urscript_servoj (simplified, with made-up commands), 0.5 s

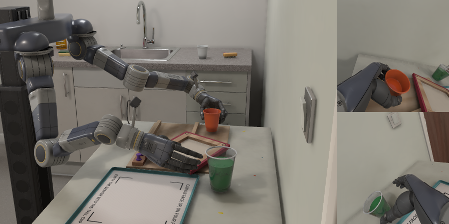R joints 50 33 -23 83 48 -50 42, 638 -400 156, 69 60 -41, 65 -76 0, 96, tips 15 -9 124, 21 103 125, 3 102 125, -12 102 122, -28 102 103. L joints -16 68 95 57 -7 -85 -35, 659 141 77, 2 -87 -50, -100 -1 -1, 56, tips 15 -11 124, 21 -83 125, 4 -83 125, -12 -78 122, -28 -80 109. Torso joints 532. Base. Camera 806 -1499 646, -19 93 -31, 98 19 -2
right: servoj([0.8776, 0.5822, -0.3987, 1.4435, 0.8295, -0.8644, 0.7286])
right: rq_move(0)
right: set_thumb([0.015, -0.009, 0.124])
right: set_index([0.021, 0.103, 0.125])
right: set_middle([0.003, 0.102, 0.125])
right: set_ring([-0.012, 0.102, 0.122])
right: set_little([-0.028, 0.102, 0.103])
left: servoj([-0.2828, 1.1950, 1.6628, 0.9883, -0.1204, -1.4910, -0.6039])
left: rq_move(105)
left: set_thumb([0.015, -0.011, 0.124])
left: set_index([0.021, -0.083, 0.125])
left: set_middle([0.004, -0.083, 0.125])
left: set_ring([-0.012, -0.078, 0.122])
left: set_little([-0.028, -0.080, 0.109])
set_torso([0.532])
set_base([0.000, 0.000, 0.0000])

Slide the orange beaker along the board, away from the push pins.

right: servoj([0.8780, 0.5820, -0.3985, 1.4446, 0.8296, -0.8650, 0.7284])
right: set_thumb([0.015, -0.008, 0.124])
right: set_middle([0.004, 0.102, 0.125])
right: set_ring([-0.012, 0.103, 0.122])
right: set_little([-0.028, 0.102, 0.104])
left: servoj([-0.2189, 1.1900, 1.6404, 0.8397, -0.1213, -1.4010, -0.5938])
left: rq_move(144)
left: set_thumb([0.016, -0.027, 0.122])
left: set_index([0.021, -0.073, 0.124])
left: set_middle([0.004, -0.077, 0.124])
left: set_ring([-0.012, -0.077, 0.122])
left: set_little([-0.028, -0.079, 0.109])
